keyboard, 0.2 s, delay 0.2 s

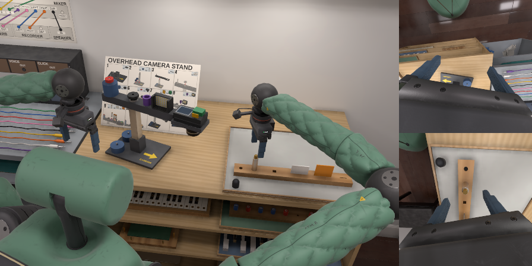R 221 831 1053, 0 100 0, -14 0 99, 77. L -362 729 935, 0 100 0, -89 0 45, 110. Base. Camera 966, 1 59 81, 100 -2 0

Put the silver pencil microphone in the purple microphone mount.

R> d1 f7 x39
